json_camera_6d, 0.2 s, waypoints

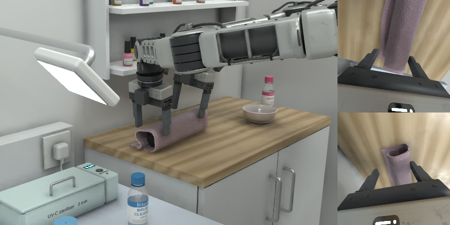R 55 -9 1481, -19 96 22, 78 28 -56, 86. L -44 37 1347, 3 92 39, 79 22 -58, 84. Base. Camera 1274, 2 -96 -27
{"right": {"position": [0.055, -0.009, 1.481], "rotation": [0.597, -0.063, 0.800, 0.780, 0.280, -0.560], "gripper": 0.086}, "left": {"position": [-0.044, 0.037, 1.347], "rotation": [0.617, -0.328, 0.716, 0.787, 0.219, -0.577], "gripper": 0.084}, "base": [0.000, 0.000, 0.000]}

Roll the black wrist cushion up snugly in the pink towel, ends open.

{"right": {"position": [0.047, -0.019, 1.484], "rotation": [0.587, -0.073, 0.806, 0.767, 0.369, -0.525], "gripper": 0.078}, "left": {"position": [-0.058, 0.016, 1.352], "rotation": [0.627, -0.322, 0.709, 0.773, 0.366, -0.517], "gripper": 0.078}, "base": [0.000, 0.000, 0.000]}
